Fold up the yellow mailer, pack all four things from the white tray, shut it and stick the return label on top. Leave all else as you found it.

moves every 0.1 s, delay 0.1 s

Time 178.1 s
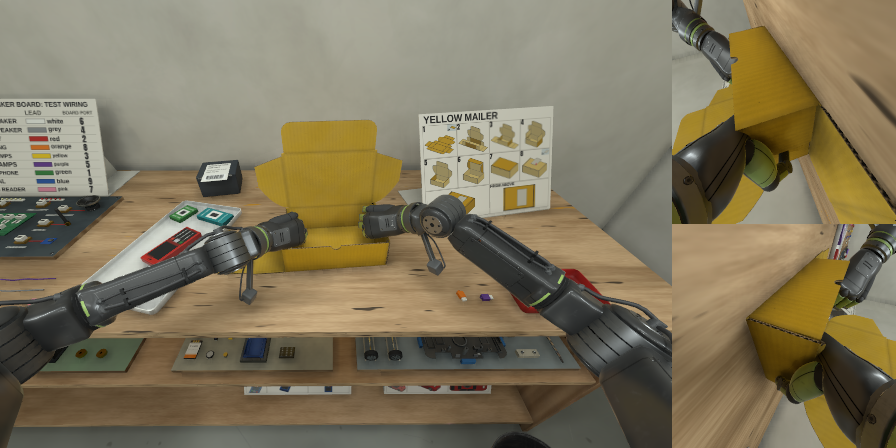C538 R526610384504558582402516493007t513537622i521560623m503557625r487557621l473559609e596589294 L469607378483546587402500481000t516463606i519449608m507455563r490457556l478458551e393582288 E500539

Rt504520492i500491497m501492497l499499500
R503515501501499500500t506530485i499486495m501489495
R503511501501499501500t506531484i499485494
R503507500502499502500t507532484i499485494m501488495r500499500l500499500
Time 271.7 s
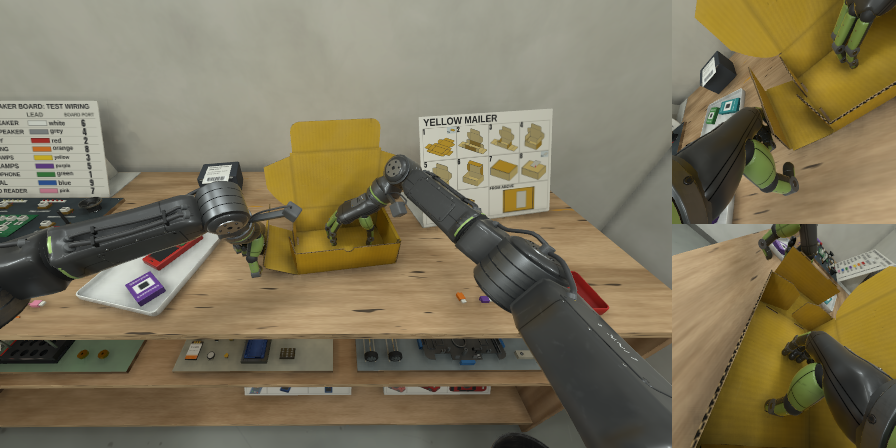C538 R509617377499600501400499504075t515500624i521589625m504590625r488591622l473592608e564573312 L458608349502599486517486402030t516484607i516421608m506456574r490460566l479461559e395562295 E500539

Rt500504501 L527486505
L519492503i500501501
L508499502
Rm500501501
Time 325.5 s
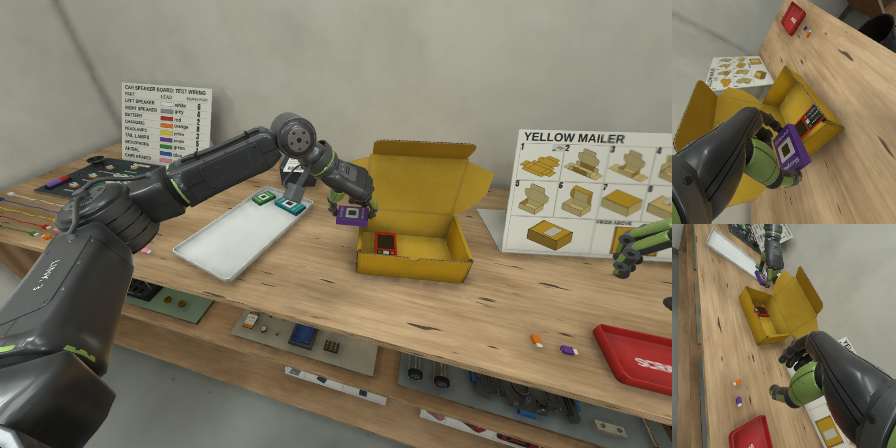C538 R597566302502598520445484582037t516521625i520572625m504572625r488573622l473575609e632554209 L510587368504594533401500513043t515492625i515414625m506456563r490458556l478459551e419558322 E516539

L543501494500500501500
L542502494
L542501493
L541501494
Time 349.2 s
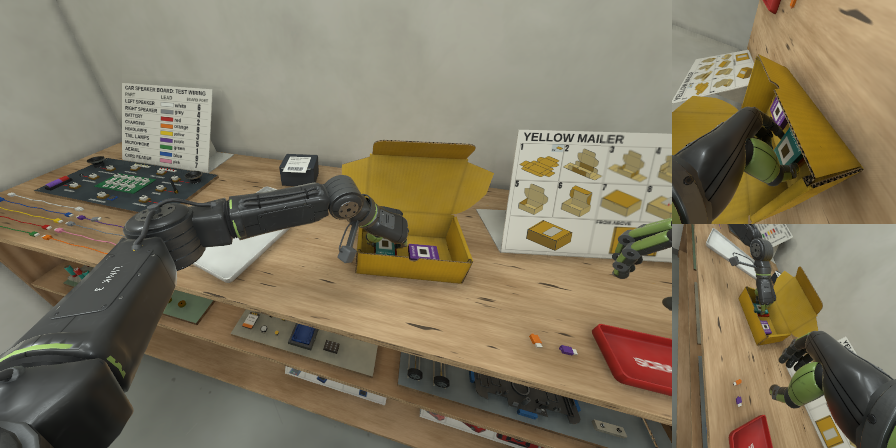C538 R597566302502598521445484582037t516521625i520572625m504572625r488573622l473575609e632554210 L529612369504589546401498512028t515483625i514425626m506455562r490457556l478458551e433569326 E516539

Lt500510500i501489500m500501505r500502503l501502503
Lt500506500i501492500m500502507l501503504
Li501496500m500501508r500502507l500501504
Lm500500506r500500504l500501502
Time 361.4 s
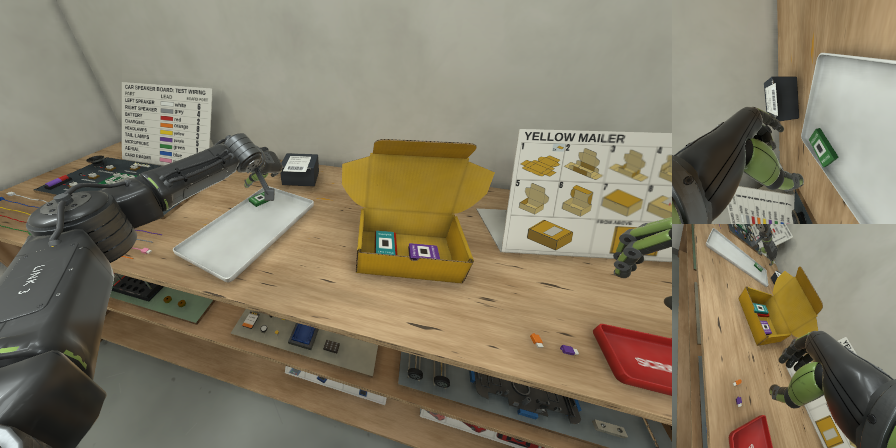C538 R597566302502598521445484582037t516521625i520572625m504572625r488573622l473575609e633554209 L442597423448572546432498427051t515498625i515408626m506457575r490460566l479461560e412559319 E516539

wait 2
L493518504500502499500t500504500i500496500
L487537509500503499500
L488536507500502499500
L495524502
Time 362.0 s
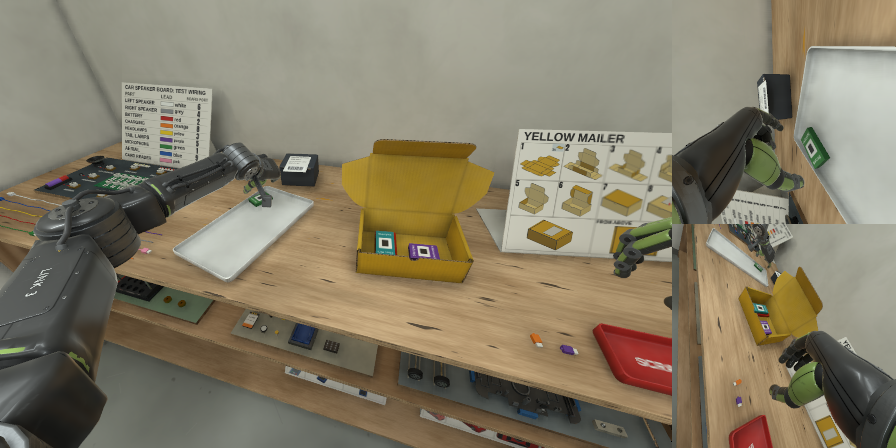C538 R597566302502598521445484582037t516521625i520572625m504572625r488573622l473575609e632554210 L439605426450572547430498428056t515501625i515405626m506457575r490460566l479461560e413563319 E516539

L499517499501501500500
L500515499
L499510499
hold
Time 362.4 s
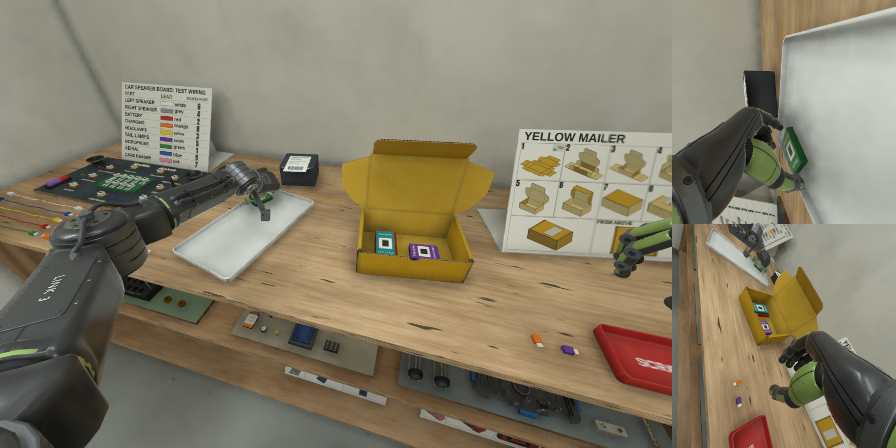C538 R597566302502598521445484582037t516521625i520572625m504572625r488573622l473575609e633554209 L438615426451572548429499429057t515502624i515404626m506457575r490460566l479461560e414568319 E516539

hold
hold
Lt500495500i500504500
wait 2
Lt500496500i500503500
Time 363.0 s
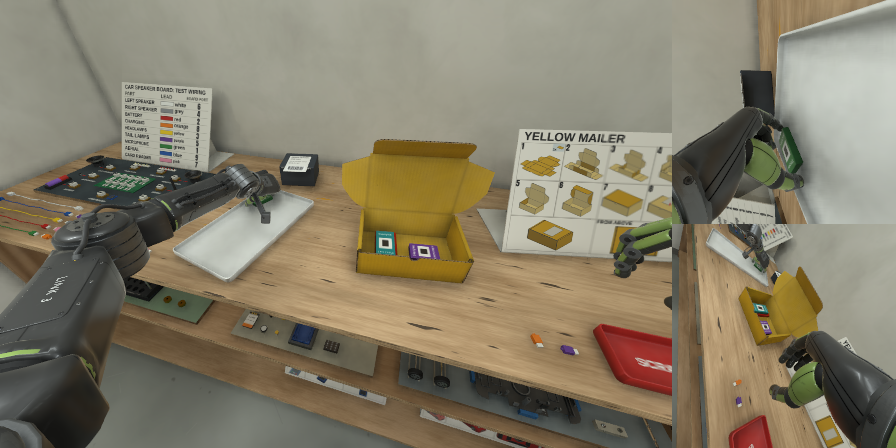C538 R597566302502598521445484582037t516521625i520572625m504572625r488573622l473575609e633554209 L438616426451572548429499429051t515498625i515408626m506457575r490460566l479461560e414568319 E516539

Lt500496500i500503500
Lt500496500i500503500
Lt500496500i500503500
Lt500496500i500503500
Lt500496500i500504500
Lt500496500
Li500504500
Lt500497500m500500499
Lt500489499i500511499m500500497r500499498l500500498
Lt501481498i501519498r500500497l500500497
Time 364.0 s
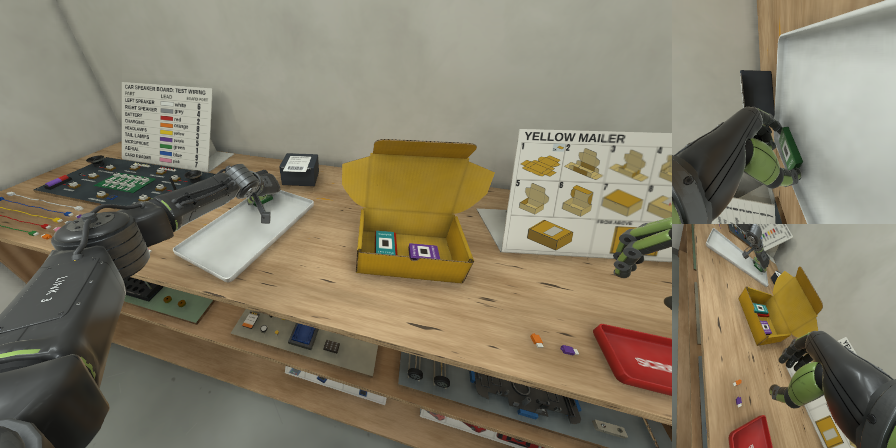C538 R597566302502598521445484582037t516521625i520572625m504572625r488573622l473575609e633554209 L438616426451572548429499429040t515490625i515414626m506456574r490460566l479461560e414568319 E516539

Lt501480498i501519499m500500497l501500497
Lt501478497i502521498m500500497r500500497l501499497
Lm500500497r500500497
Lm500500497l500500498
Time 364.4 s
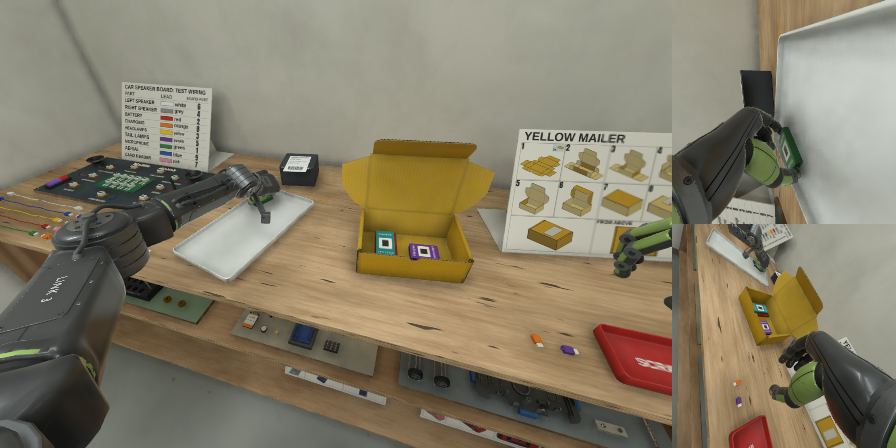C538 R597566302502598521445484582037t516521625i520572625m504572625r488573622l473575609e633554209 L438616426451572548429499429038t515489624i515416626m506456570r490460561l479460555e414568319 E516539

Lm500500497r500500497l500500498
L500496499
L500485497m500500497r500499497l500499498
L499473494
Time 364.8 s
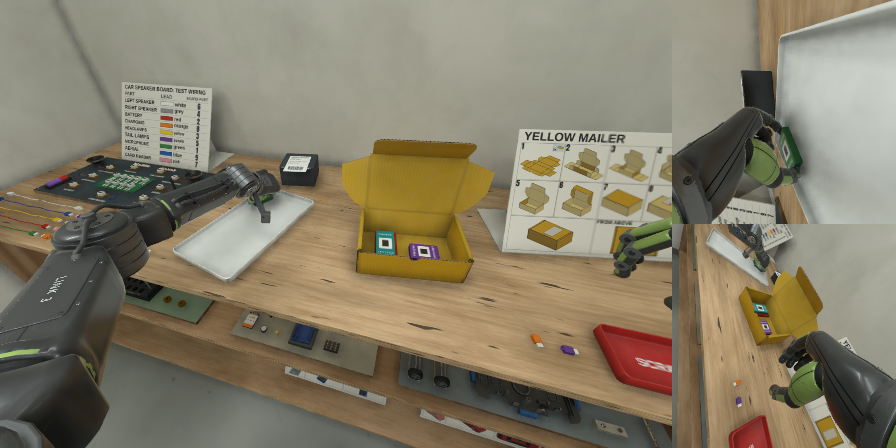C538 R597566302502598521445484582037t516521625i520572625m504572625r488573622l473575609e633554209 L438615426451572548429499429038t515489624i515415626m506456567r490460559l479460554e414568319 E516539

L498463492m500500497l500499498
L497457490m500499498r499499499e489480497
L498455489
L500458487500501500500
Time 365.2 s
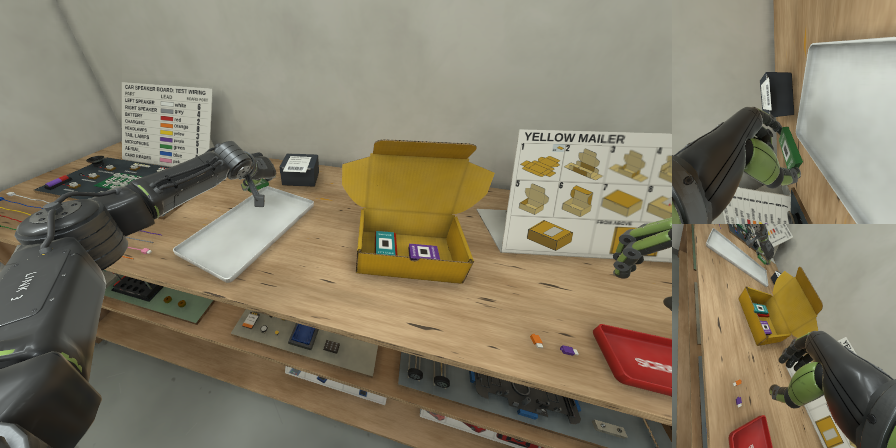C538 R597566302502598521445484582037t516521625i520572625m504572625r488573622l473575609e633554209 L437599423451572549429499429038t515489624i515416626m506456563r490459557l479459552e409562317 E516539

L507468482499505500500m500499499r500499499l500499499
L515477476500509500500
L523488469500513500500
L527496465500516500500
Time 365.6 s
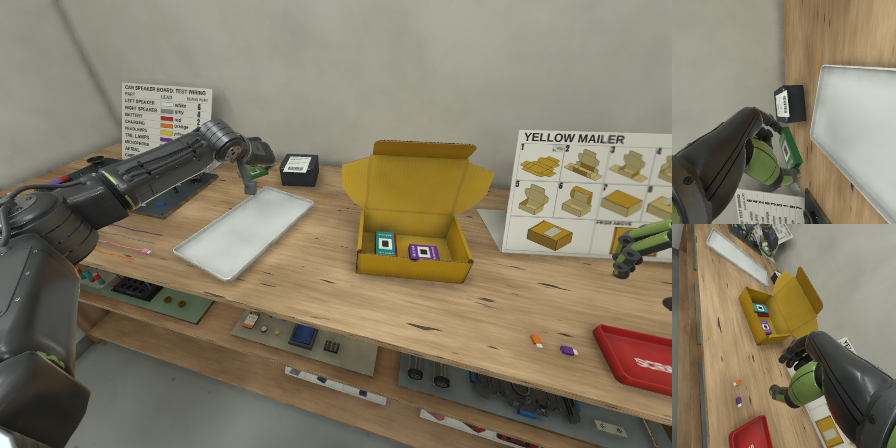C538 R597566302502598521445484582037t516521625i520572625m504572625r488573622l473575609e633554209 L442586414456572553423499437038t515489624i515416626m506455563r490458556l478458551e403557313 E516539

L529500463500517499500
L529500464499517499500e486498489
L530500466499518500500
L531500467500518499500
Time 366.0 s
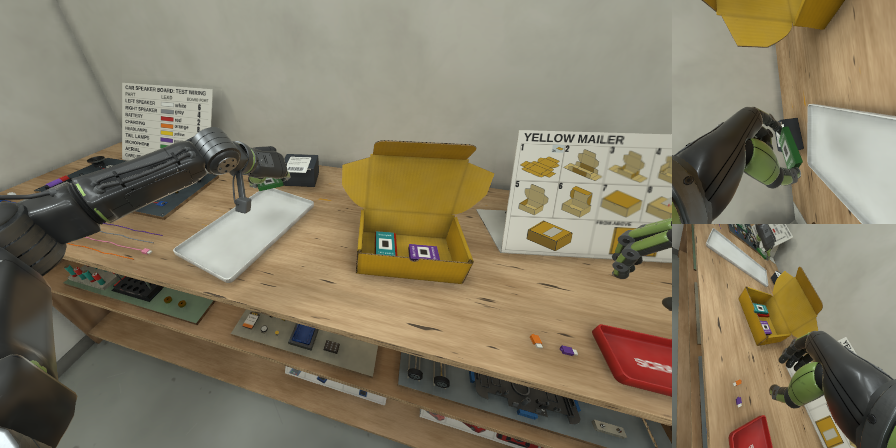C538 R597567302502598521445484582037t516521625i520572625m504572625r488573622l473575609e633554209 L456586399471572563409499459038t515489624i515415626m506455562r490458556l478458551e396557308 E516539

L530501466500518499500
L530500466500518500500
L529500466499518500500
L529500465499517499500
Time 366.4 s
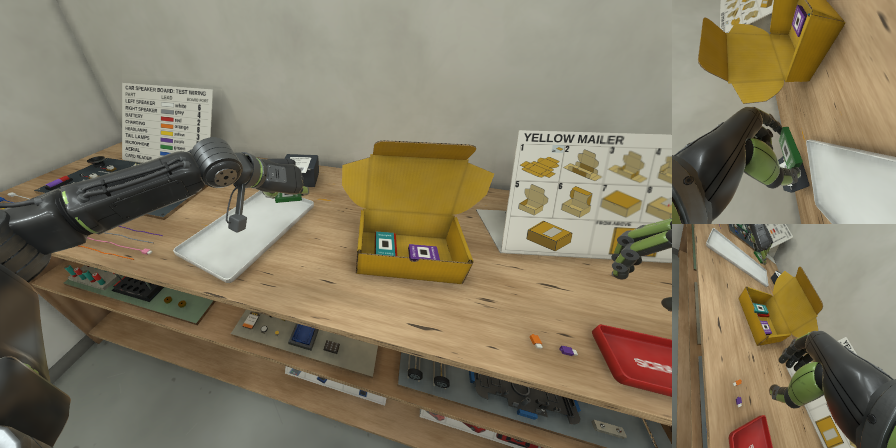C538 R597567302502598521445484582037t516521625i520572625m504572625r488573622l473575609e633554209 L472587383492572569401499488038t515489624i515415626m506455562r490458556l478458551e392557305 E516539

L530501467500516499500
L532501470500515500500e504498505
L537500477500511500500
L541500485499506500500
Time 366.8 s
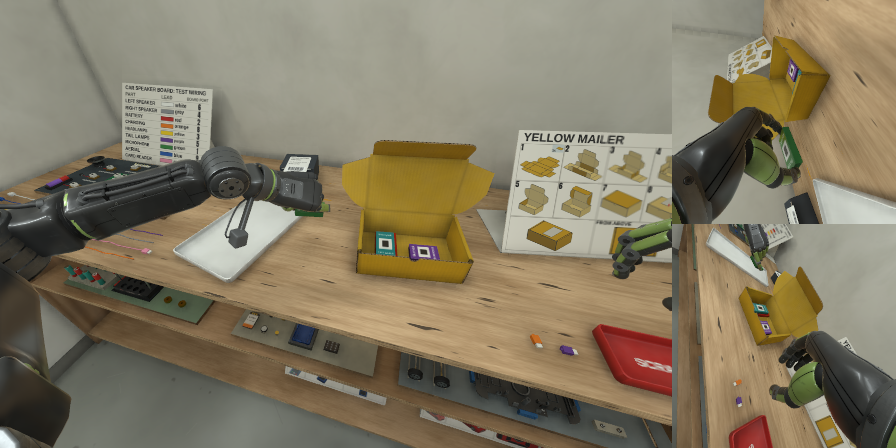C538 R597566302502598521445484582037t516521625i520572625m504572625r488573622l473575609e633554210 L487587371506572569400500509038t515489624i515415626m506455562r490458556l478458551e395557307 E516539

L544501491
L545501494
L546501496
L547501496501500500500e540499522
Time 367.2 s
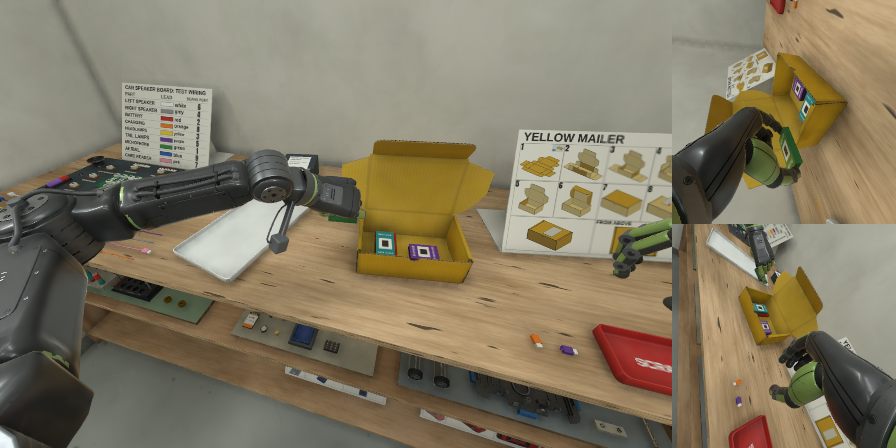C538 R597566302502598521445484582037t516521625i520572625m504572625r488573622l473575609e632554210 L508588368508573568401500511038t515489624i515415626m506455562r490458556l478458551e409558318 E516539

L546501496
L545500496
L545501495500500500500
L545501495
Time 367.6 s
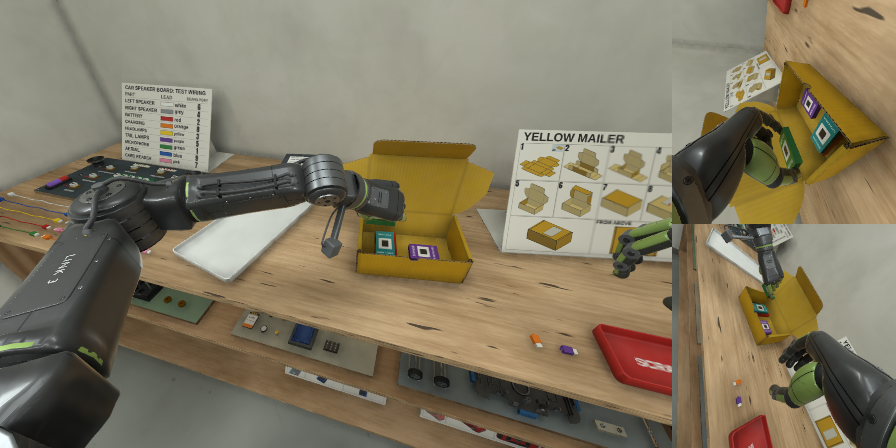C538 R597566302502598521445484582037t516521625i520572625m504572625r488573622l473575609e632554210 L528589367507573568401499511038t515489624i515415626m506455562r490458556l478458551e427558325 E516539

L543502495t503479497r500499500
L540503496
L538505498e539499503
L534506499e537499501
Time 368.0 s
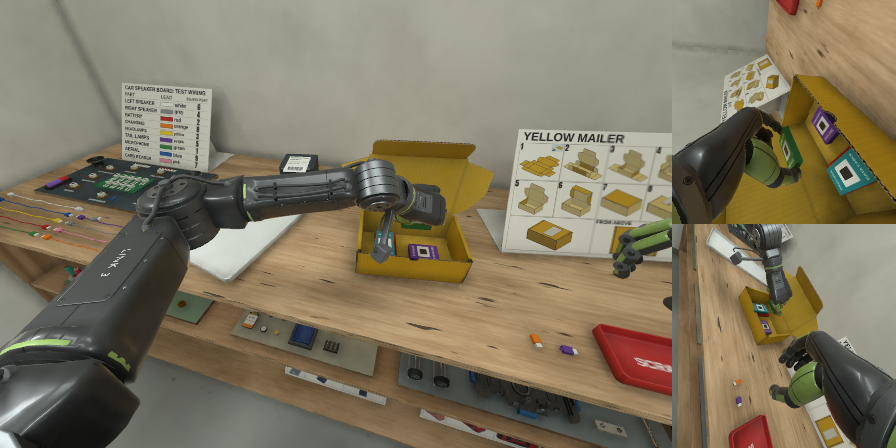C538 R597566302502598521445484582037t516521625i520572625m504572625r488573622l473575609e632554210 L547591366507573568401499511038t516489624i515415626m506455562r490457556l478458551e446558328 E516539

L520503499e523501500
L506500499e508501500
Re500498498 Le501501501
Lt500479497
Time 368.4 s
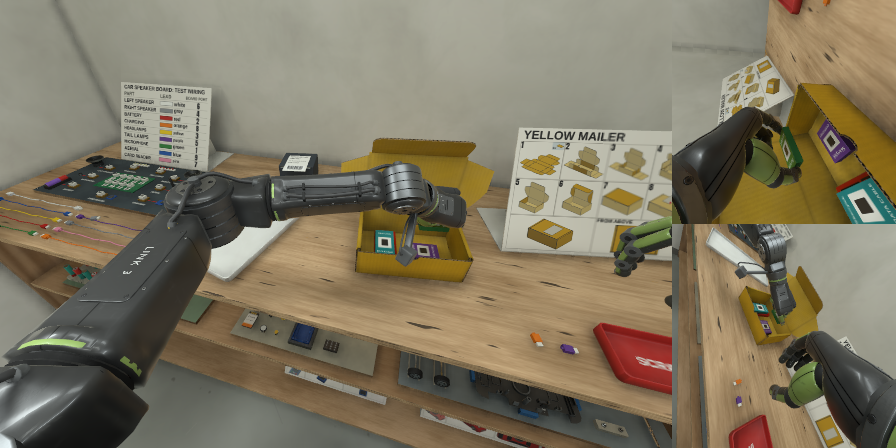C538 R597566302502598520445484582037t516521625i520572625m504572625r488573622l473575609e632553210 L553592366507573569401499511038t517489624i515415626m506455562r490457556l478458551e451558328 E516539

hold
hold
L497513505
L496527510501501501500
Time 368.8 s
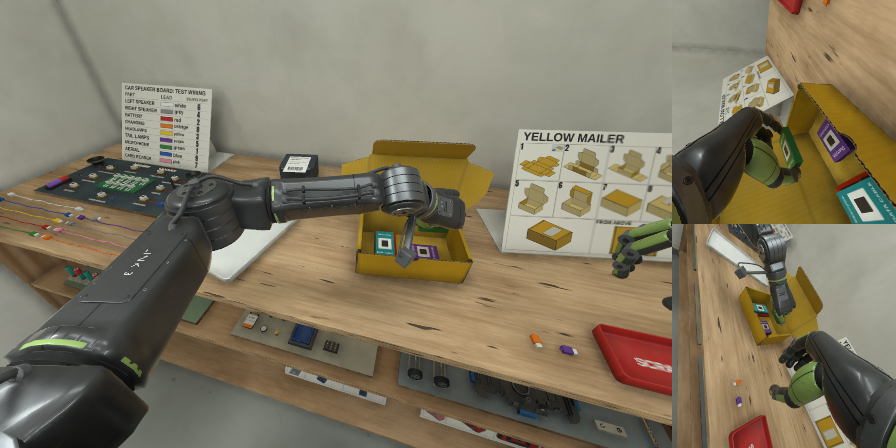C538 R597566302502598521445484582037t516521625i520572625m504572625r488573622l473575609e632553209 L553593366507572569401499512038t516489624i515415626m506455562r490457556l478458551e451559328 E516539

L496532508
L498528502500500500500
L498521499
L499514498
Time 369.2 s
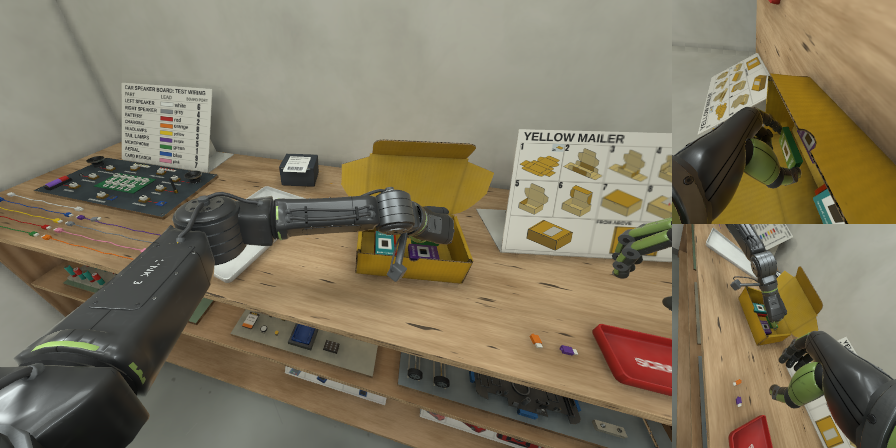C538 R597566302502598520445484582037t516521625i520572625m504572625r488573622l473575609e632553209 L552606369507572569401498512038t516489624i515415626m506455562r490457556l478458551e451566327 E516539

L499511499
L499510499
L499505499
L499501499
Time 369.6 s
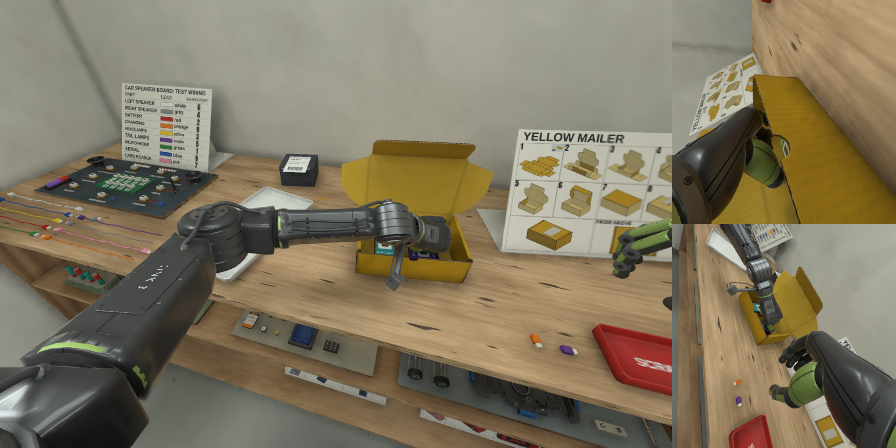C538 R597566302502598521445484582037t516521625i520572625m504572625r488573622l473575609e632553209 L552611369507572569401498512038t516489624i515415626m506455562r490457556l478458551e451570327 E516539

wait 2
Lt500489499i501511499
L499499500t500501500i500501500
Lt500502500i500498500
Lt500504500i500496500
Lt500510500i500491500m500501503r500501502l500501501
Li500491500m500501506r500500504l501502505
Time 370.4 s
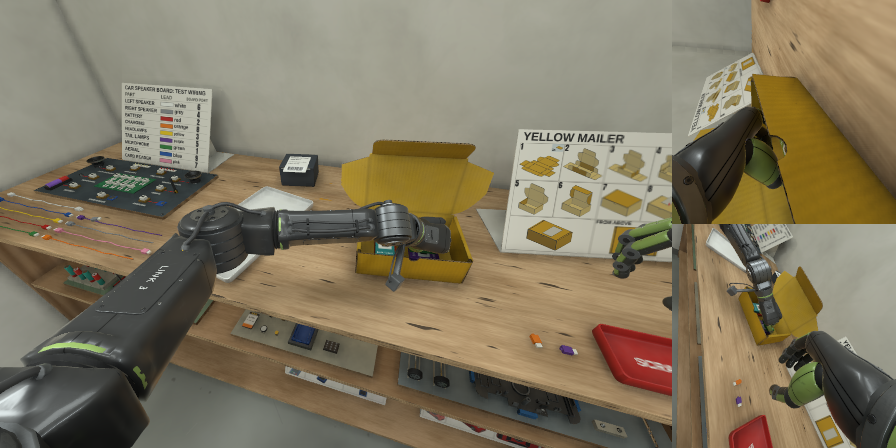C538 R597566302502598521445484582037t516521625i520572625m504572625r488573622l473575609e632553209 L552612369507572569401498512044t516492624i515412626m506455562r490457556l478458551e451570327 E516539

Lt500506500i500496500r500501504l500501504
Lm500500506r500503504l501502504
Li500502500m500500505r500502504l500501504
Lt499500500m500501505r500502504l501501504
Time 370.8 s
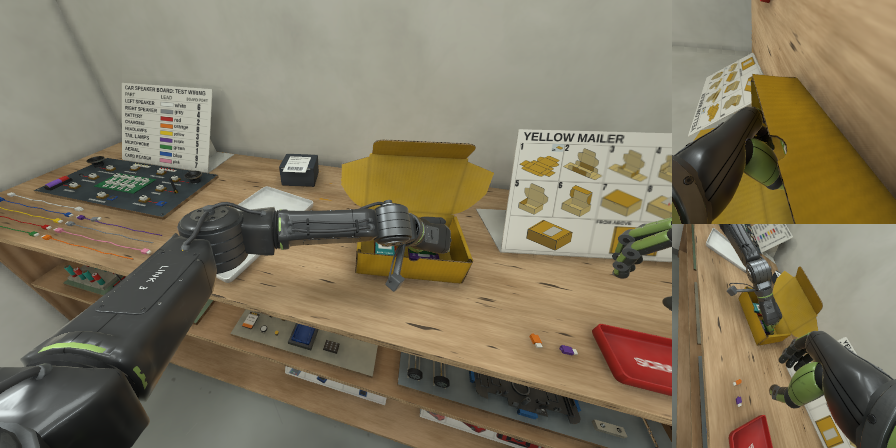C538 R597566302502598521445484582037t516521625i520572625m504572625r488573622l473575609e632553209 L552612369507572569401498512054t516500624i515406626m506456569r490459561l478460555e451570327 E516539

Lr500500502
Lr500500502
Lm500500501l500500501
R498500500499502503500 L498491499r500500502
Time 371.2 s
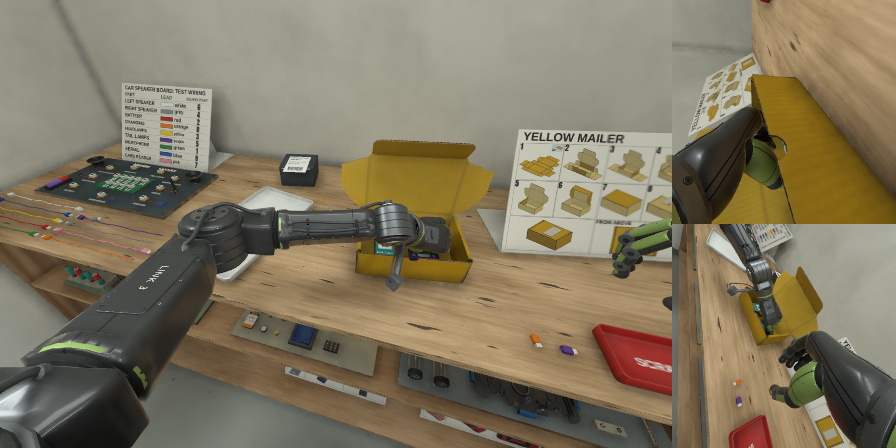C538 R597566302502598521445484582037t516521625i520572625m504572625r488573622l473575609e632553209 L552612369507572569401498512053t515500624i515407626m506457574r490460565l479461559e451570327 E516539

R495501502497507508500 L498478499
R493502503496510512500 L498464498
R493502503495511513500 L498454495
R493501503495511513500 L490455495e490474502
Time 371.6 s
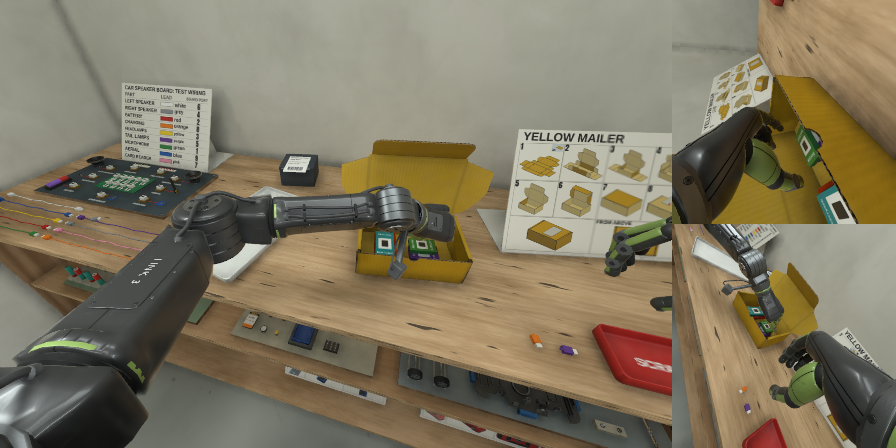C538 R595567303491598516457481588037t516521625i520572625m504572625r488573622l473575609e632554210 L551600368507572569401498512053t515500624i515407626m506457574r490460566l479461560e450565327 E516539

R492501503495511513500 L476464497e477477501
R492501504495511512500 L461477500500500499500
R491502504495510512500 L451489500
R491502503495510513500 L446495499
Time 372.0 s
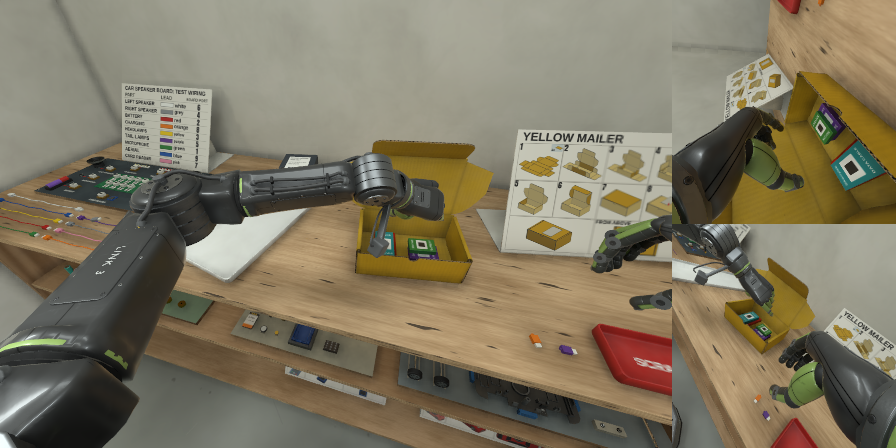C538 R591568305474596511476482596037t516521625i520572625m504572625r488573622l473575609e632554210 L539587367508572569401499512053t515500624i515407626m506457574r490460566l479461560e440557328 E516539

R492502503495511513500 L446497499499500499500
R493502503495511513500 L447498500
R493502503495511513500 L447498500
R493503502495511512500 L453497498498498498500e458497480
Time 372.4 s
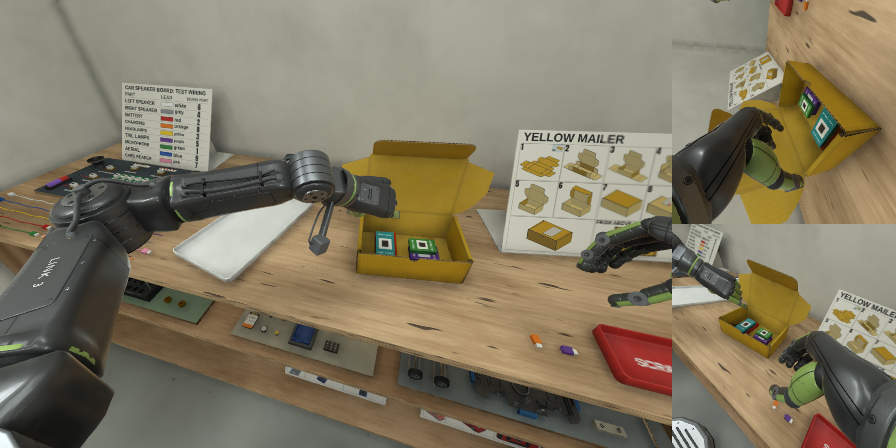C538 R588570306456590509496488599037t516521625i520572625m504572625r488573622l473575609e632555210 L516586367509572569401500512053t515500624i515407626m506457574r490460566l479461560e418557322 E516539

R493503502495511512500 L465496495494495496500
R494502502496511513500 L478495493491492494500
R494503502496511513500 L487494491489490493500
R495502502496508509500 L492493488488489492500
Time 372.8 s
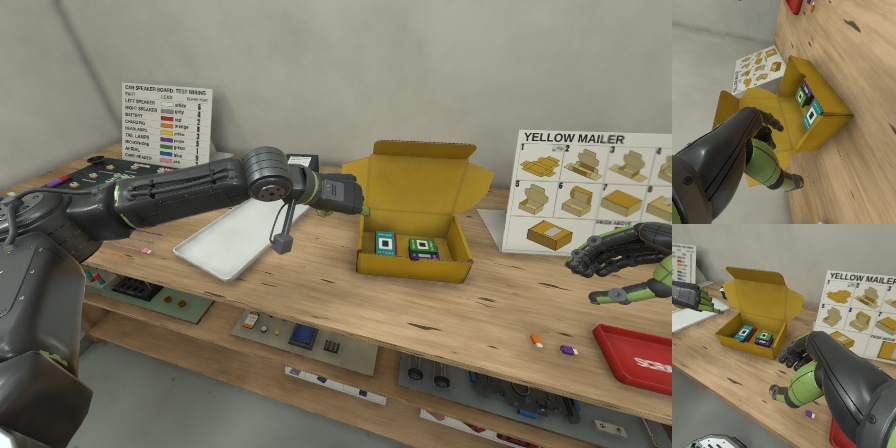C538 R584571308441580512514496599037t516521625i520572625m504572625r488573622l473575609e633555209 L503585364508578562400508503053t515500624i515407626m506457574r490460566l479461560e404557315 E516539

R497500501498503504500 L493493487488488491500
R498499499 L493493488488488491500
L492493488488489491500
L492493488488489491500
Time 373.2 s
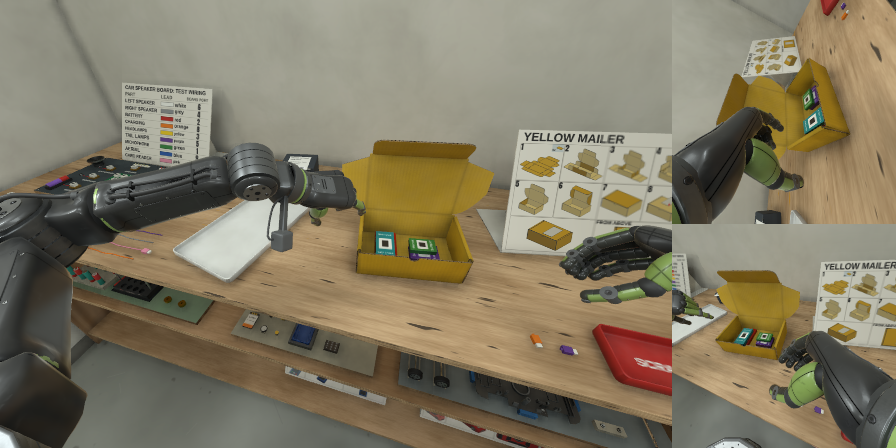C538 R583571308437577512519500598037t516521625i520572625m504572625r488573622l473575609e632555209 L500583359510587549404521483053t515500624i515407626m506457574r490460566l479461560e401557312 E516539

L491494488487489492500
L491493489487489492500
L491493489488488491500
L492493488488488491500
